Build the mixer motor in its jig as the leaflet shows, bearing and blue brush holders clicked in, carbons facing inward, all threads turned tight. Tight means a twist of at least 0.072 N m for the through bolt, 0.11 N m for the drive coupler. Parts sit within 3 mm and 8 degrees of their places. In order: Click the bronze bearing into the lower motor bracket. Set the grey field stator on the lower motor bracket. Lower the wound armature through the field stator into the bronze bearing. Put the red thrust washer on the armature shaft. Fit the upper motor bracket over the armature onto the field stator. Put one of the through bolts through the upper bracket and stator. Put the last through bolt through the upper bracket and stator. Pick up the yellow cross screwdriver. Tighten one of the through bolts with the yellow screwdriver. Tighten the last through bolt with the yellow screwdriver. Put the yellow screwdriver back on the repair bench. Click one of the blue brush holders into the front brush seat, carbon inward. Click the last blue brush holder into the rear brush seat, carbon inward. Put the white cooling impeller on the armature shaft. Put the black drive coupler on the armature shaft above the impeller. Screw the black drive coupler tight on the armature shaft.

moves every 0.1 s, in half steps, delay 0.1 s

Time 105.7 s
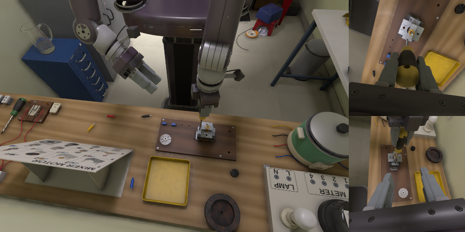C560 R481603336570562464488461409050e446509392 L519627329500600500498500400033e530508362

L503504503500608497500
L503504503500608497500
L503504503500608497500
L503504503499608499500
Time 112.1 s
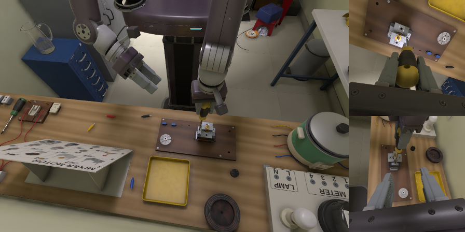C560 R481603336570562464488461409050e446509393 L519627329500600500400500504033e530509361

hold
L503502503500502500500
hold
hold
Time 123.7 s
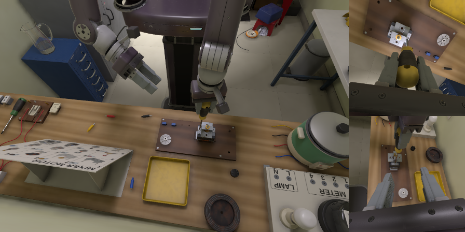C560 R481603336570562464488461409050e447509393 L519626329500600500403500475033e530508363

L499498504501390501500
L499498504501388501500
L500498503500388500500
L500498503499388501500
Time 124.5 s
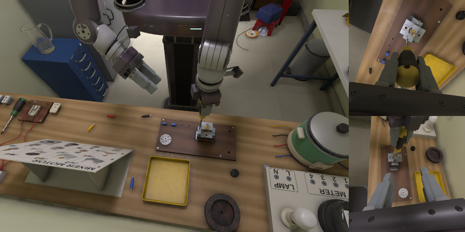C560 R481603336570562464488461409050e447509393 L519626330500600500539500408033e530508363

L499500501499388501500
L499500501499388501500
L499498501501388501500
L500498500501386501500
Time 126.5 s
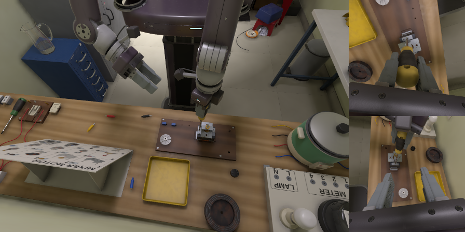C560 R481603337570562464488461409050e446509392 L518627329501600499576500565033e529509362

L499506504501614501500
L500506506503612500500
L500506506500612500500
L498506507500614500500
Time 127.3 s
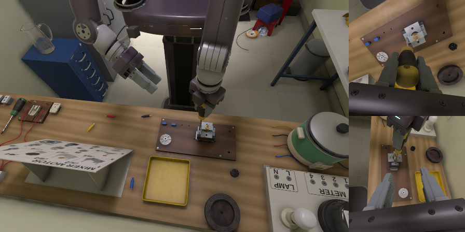C560 R481603336570562464488461409050e446509393 L518627329500600500563500422033e530509362

L503506506501616499500
L503506506501616499500
L503506506501614499500
L504506504501608499500
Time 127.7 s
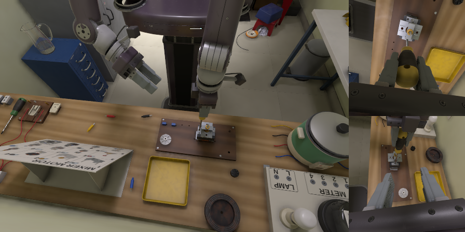C560 R481603336570562464488461409050e446509393 L519627329500600500473500404033e530509363

L503506503501570499500
L501506504
hold
hold
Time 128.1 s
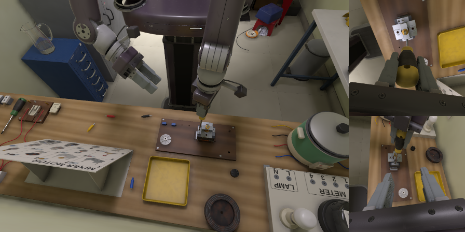C560 R481603337570562464488461409050e446509393 L519627329500600500447500415033e530509362

L501504504500482500500
L501500504501462501500
L501492504501472501500
L501486504501490499500
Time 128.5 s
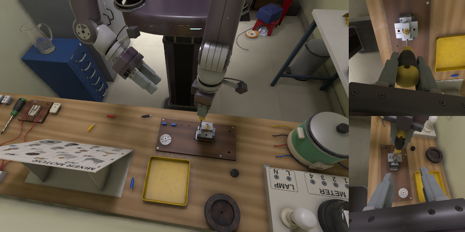C560 R481603336570562464488461409050e446509393 L519627329500600500461500408033e530509363

hold
L499488504
hold
L500492503
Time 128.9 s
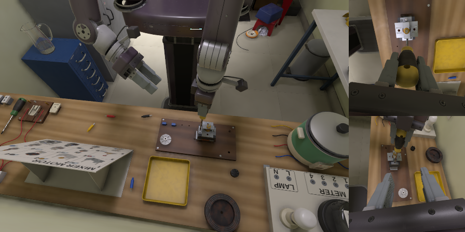C560 R481603336570562464488461409050e447509393 L519626330501600500463500407033e530508363

hold
L500488503
L500460503501494501500
L500430503500484503500
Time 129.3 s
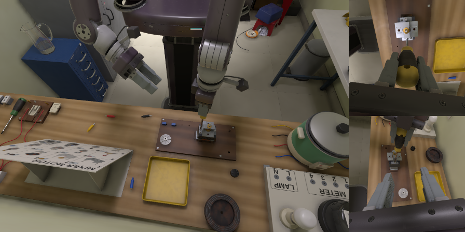C560 R481603336570562464488461409050e447509393 L519623329501600500465501406033e531506365

L504428504500454503500
L510446502500424503500
L511464500500412503500
L511476497500410500500
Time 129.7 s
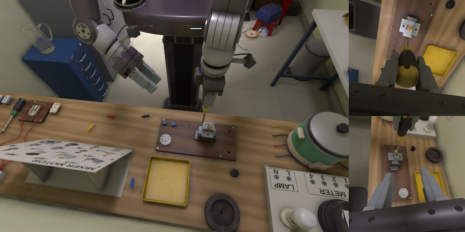C560 R481603337570562464488461409050e446509393 L521611329499600499514499401033e534499372

L511482497500410500500
L511486500500410503500
L513488502500408503500
L513492502500408500500
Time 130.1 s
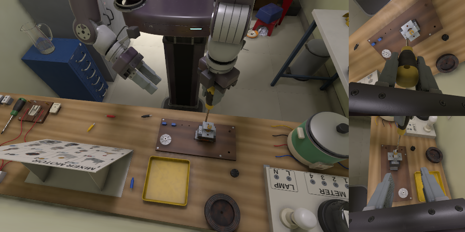C560 R481603336570562464488461409050e446509393 L523608329499600499574500433033e536497373

L511494500500410500500
L511494497499410501500
L511494497499410501500
L511496500499410501500
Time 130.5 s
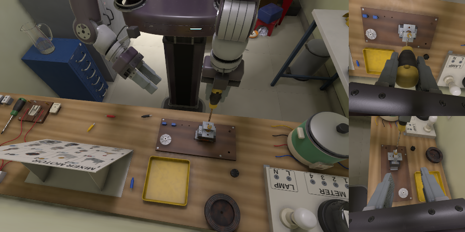C560 R481603336570562464488461409050e446509393 L526607328500600499600499496033e537497373

L511498500499410501500
L511498500500410503500
L511498500500410503500
L511500500500410500500
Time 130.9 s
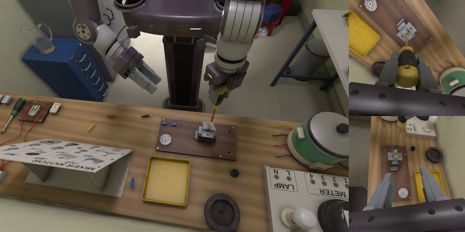C560 R481603336570562464488461409050e446509393 L528607327501600499579500561033e538497373

L511502500500410500500
L511502500499408501500
L511504500499408501500
L511504500499410501500
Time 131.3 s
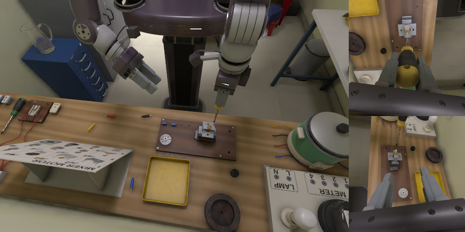C560 R481603336570562464488461409050e446509393 L531608327501600499521500598033e539498372

L511508500499410501500
L511510500501410501500
L511514500501408501500
L511520500499410501500
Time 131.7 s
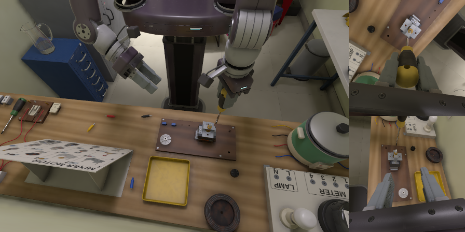C560 R481603336570562464488461409050e446509393 L533611326501600501452500588033e540499370

L510530502497418500500
L508540500500428500500
L506544500500452500500
L503542503500478500500
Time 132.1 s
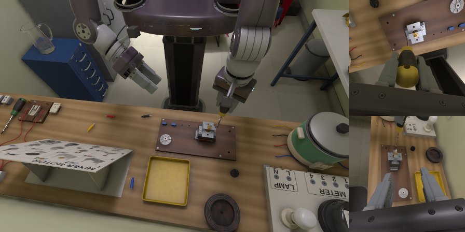C560 R481603336570562464488461409050e447509393 L535619326501600501415500552033e540504365

L500526503
L500506503497498500500
hold
L500496503500500500500
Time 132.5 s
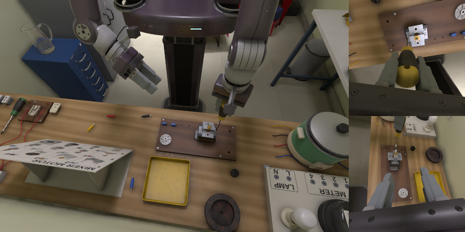C560 R481603336570562464488461409050e447509393 L535623326501600500413501549033e540506363

hold
hold
L499508504499494501500
L497516506499488501500
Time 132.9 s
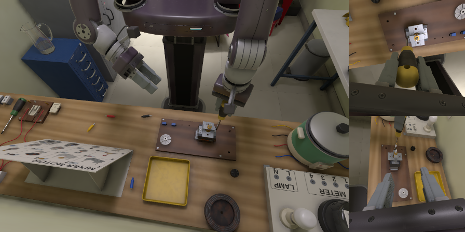C560 R481603336570562464488461409050e446509393 L535623326501600501413500549033e540507363

L497516506499492501500
L499512504499506501500
L500506503500548500500
L499504501500592500500
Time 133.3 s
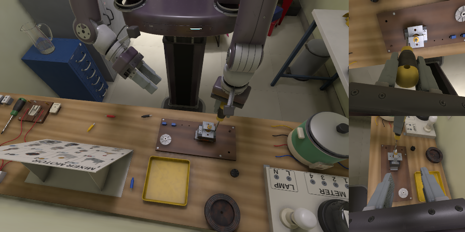C560 R481603337570562464488461409050e446509393 L534626327500600500419500558033e540508362

L499504501500612500500
L499504501500614500500
L499504501500616500500
L497504503500616500500
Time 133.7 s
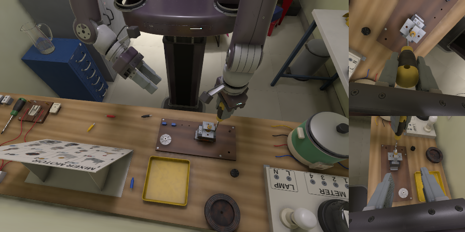C560 R481603336570562464488461409050e446509392 L534626326500600500491500600033e539509362

L496504504500616500500
L496504504500616500500
L497506506500616500500
L497506506503616500500
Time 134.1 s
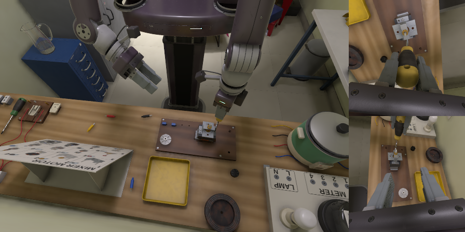C560 R481603336570562464488461409050e446509393 L534626326501600499571500571033e539508362

L499506504503616500500
L498506507503616500500
L500506508501616499500
L500506508501616499500
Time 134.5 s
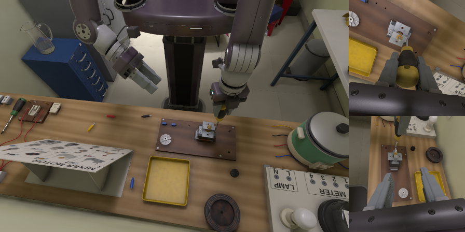C560 R481603336570562464488461409050e446509393 L533626327500600499600500490033e539508362

L500506508501616499500
L501506507503616497500
L501506507503614497500
L501506507503614497500
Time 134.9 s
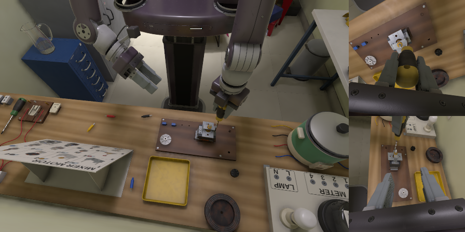C560 R481603336570562464488461409050e446509393 L533626327500600499565500424033e539508362

L504506507501616499500
L504506507501616499500
L503506506500616497500
L504506504501616496500
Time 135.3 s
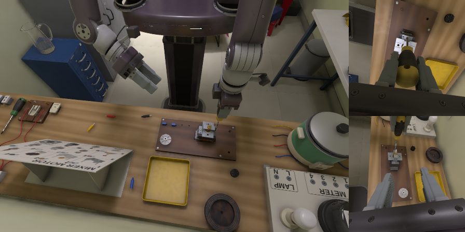C560 R481603337570562464488461409050e446509393 L534626327499600499483499401033e539508362

L506506503501616496500
L504506501500616497500
L504506501500616497500
L504506501500608497500
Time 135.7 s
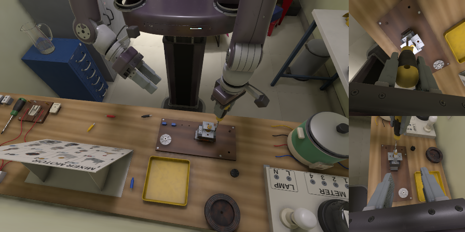C560 R481603337570562464488461409050e446509393 L534626327500600500408500461033e540508362

L503506503500566497500
L503506503499524499500
hold
hold
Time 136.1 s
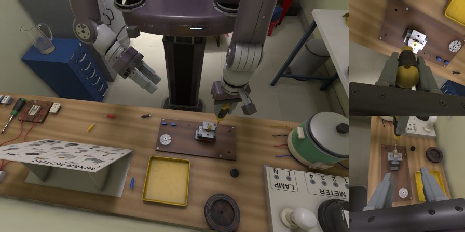C560 R481603337570562464488461409050e446509393 L534626327499600500401499489033e540508362

L501498501501482499500
L501494501501460499500
L500492503500430500500
L501492504500402500500
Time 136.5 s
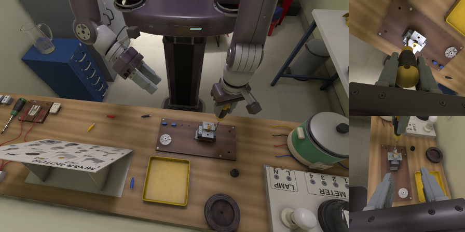C560 R481603336570562464488461409050e446509393 L534626327500600500405500468033e540508362

L500496506500390500500
L499498504500388500500
L497498503501388501500
L499498501500388503500
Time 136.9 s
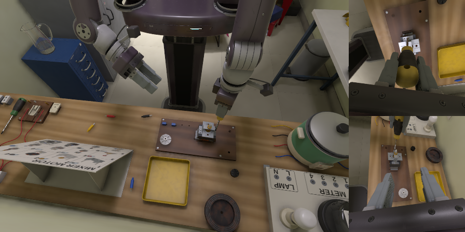C560 R481603336570562464488461409050e447509393 L534625328500600500460500408033e539508363

L499500501499388501500
L499498501500388500500
L499498501501388501500
L499498501500388503500
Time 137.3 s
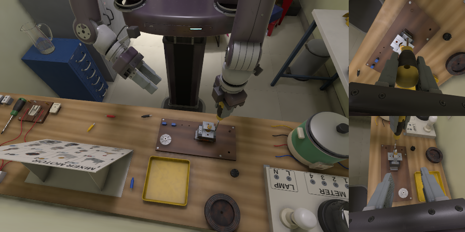C560 R481603336570562464488461409050e447509393 L534626327500600500553500415033e539508362

L497498500499388501500
L497498500500388500500
L500498500501388501500
L500498500500388503500
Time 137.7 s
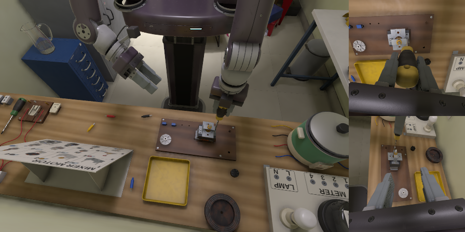C560 R481603336570562464488461409050e447509393 L533626327501600501599500485033e539508362

L500498500499388501500
L500498500499388501500
L500498500499388504500
L500500500499388504500
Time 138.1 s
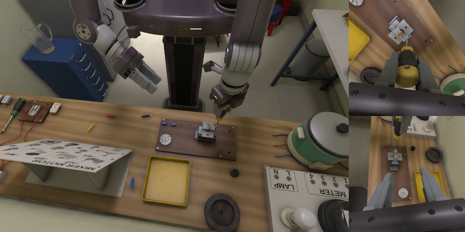C560 R481603336570562464488461409050e447509393 L534626327501600500576499565033e539508362

L500500500500386503500
L501498501500388503500
L501498501500388503500
L500500503499396501500
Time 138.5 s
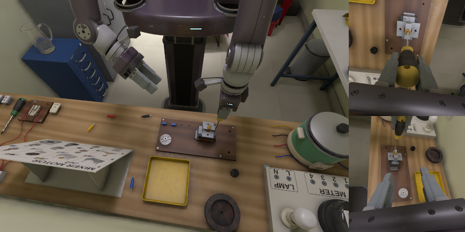C560 R481603336570562464488461409050e446509393 L534626326500600501510499599033e539508362

L500504503499434501500
L499506504499486501500
L497506503500542500500
L499506501500586500500
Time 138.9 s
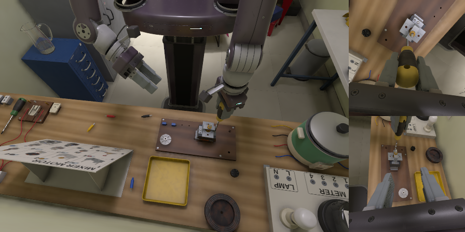C560 R481603337570562464488461409050e446509393 L534626327501600500485500599033e539509361

L499504501501604501500
L497504503500608500500
L496504504500610500500
L497504506500608500500
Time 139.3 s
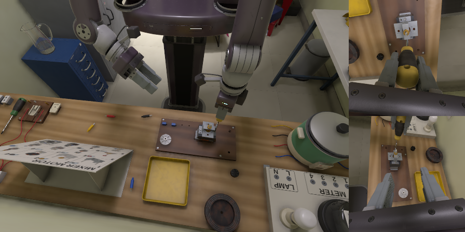C560 R481603336570562464488461409050e446509393 L534626326501600500561500579033e539509362

L497504506501608501500
L497504506501608501500
L498504507503608500500
L498504507503610500500
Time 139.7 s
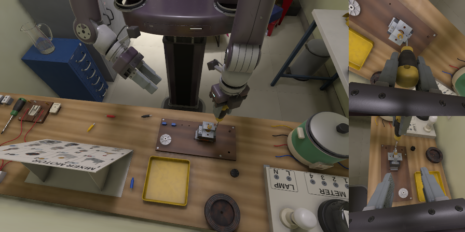C560 R481603336570562464488461409050e446509393 L533626326500600499599500511033e539509362

L498504507501608499500
L500504508501608499500
L500504508501610499500
L501504507501608499500
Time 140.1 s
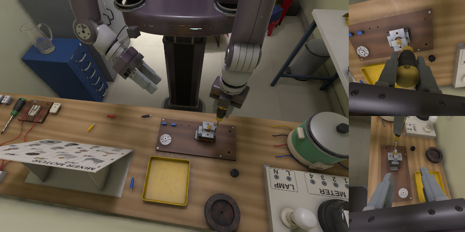C560 R481603336570562464488461409050e446509393 L534626327499600499575500434033e539508362

L500504506501608499500
L501504507501608499500
L503504506501608499500
L503504506501608499500
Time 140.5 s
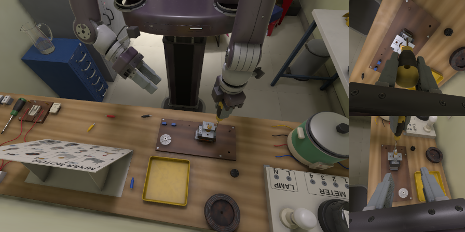C560 R481603336570562464488461409050e446509393 L534626327499600499504499400033e539508362

L503504506500610497500
L503504503500610497500
L503504503500608497500
L503504503500608497500
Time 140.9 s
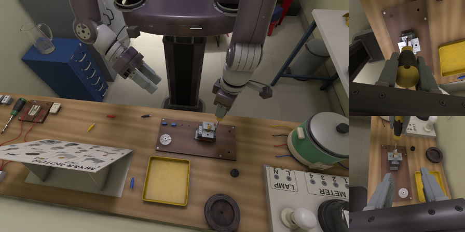C560 R481603336570562464488461409050e446509393 L534626327499600500430499429033e540508362

L503504503500608497500
L503504500500602497500
L501502501500564500500
L501502501500522500500
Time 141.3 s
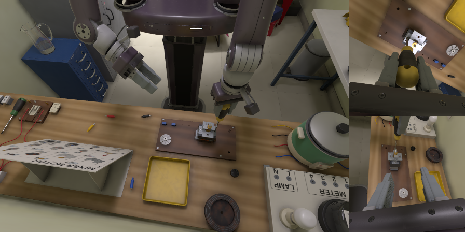C560 R481603336570562464488461409050e446509393 L534626327499600500401499487033e540509362

hold
hold
L500498503500484500500
L501492504500462500500
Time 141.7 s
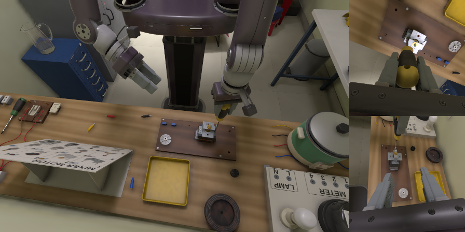C560 R481603336570562464488461409050e446509393 L534626327499600500401499484033e540509362

L501490504500430500500
L499494504500404500500
L497498503500392500500
L497498503500388500500
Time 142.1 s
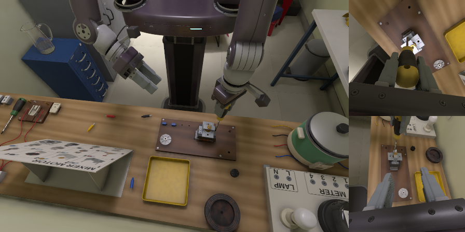C560 R481603336570562464488461409050e447509393 L534626327500600500433500426033e540508363

L497498503501388501500
L500498503501388501500
L499498501500388500500
L499498501499388501500
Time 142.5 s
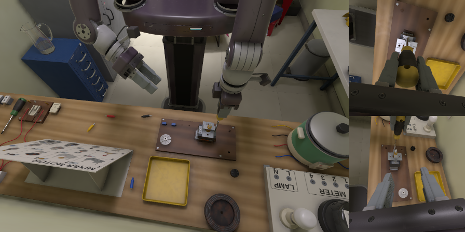C560 R481603336570562464488461409050e446509393 L534626328500600500502500400033e539508363

L499498501499386501500
L499498501501386501500
L497498500501388501500
L499498499499388501500
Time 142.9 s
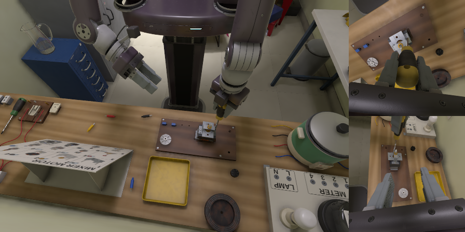C560 R481603336570562464488461409050e447509393 L533626327500600501584500445033e539508362

L500498500499388501500
L500498500500388503500
L500498500500388503500
L500498500500388503500
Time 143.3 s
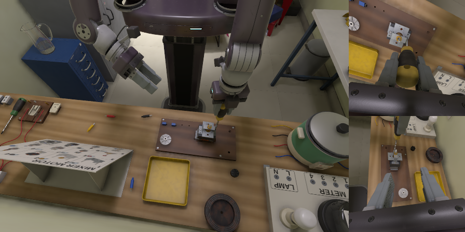C560 R481603336570562464488461409050e447509393 L534626327501600500596499528033e539508362

L500498500500388503500
L500498500499388501500
L499500501499388501500
L500500503500388503500
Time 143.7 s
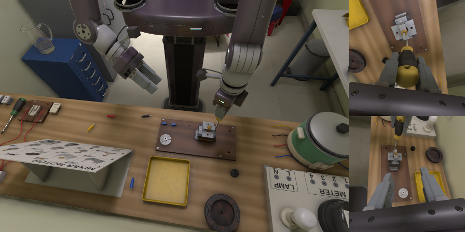C560 R481603336570562464488461409050e446509393 L534626326501600500541499591033e539508362

L503498503499388504500
L501498501499396504500
L500502503499436501500
L497508503500486500500
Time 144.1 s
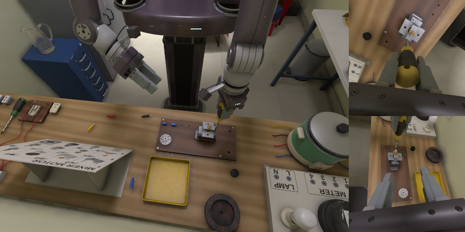C560 R481603336570562464488461409050e446509393 L534626326500600500472500596033e540508362

L497506503500542500500
L497504503500586500500
L497504503500604500500
L497504503501608501500
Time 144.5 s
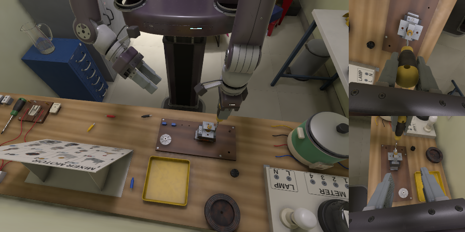C560 R481603337570562464488461409050e446509393 L534626326501600500514500599033e539509361

L497504503501608501500
L497504506501608501500
L497504506500610500500
L497504506500608500500
